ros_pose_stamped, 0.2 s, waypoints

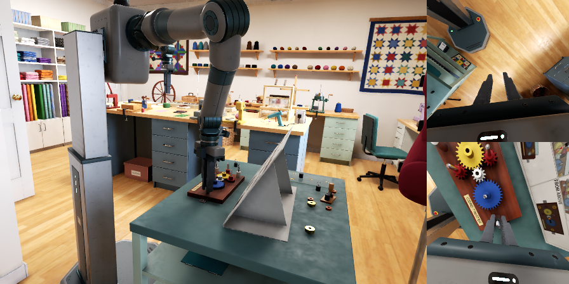R 150 -513 42, 0 0 -100, -6 -100 0, 17. L 440 279 339, 0 0 -100, 21 98 0, 31. Base. Camera -433 -1224 442, 63 74 -24, 77 -64 4
right_pose: {position: {x: 0.1503, y: -0.5128, z: 0.0417}, orientation: {x: -1.000, y: 0.030, z: 0.001, w: 0.000}}
right_gripper: {position: 0.0168}
left_pose: {position: {x: 0.4399, y: 0.2785, z: 0.3391}, orientation: {x: -0.105, y: -0.994, z: -0.002, w: 0.001}}
left_gripper: {position: 0.0306}
base: {forward: 0.0000, left: 0.0000, turn_left: 0.000}

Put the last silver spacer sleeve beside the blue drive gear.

right_pose: {position: {x: 0.1498, y: -0.5117, z: 0.0410}, orientation: {x: -1.000, y: 0.026, z: 0.002, w: 0.001}}
right_gripper: {position: 0.0318}
left_pose: {position: {x: 0.4395, y: 0.2789, z: 0.3391}, orientation: {x: -0.105, y: -0.994, z: -0.002, w: 0.000}}
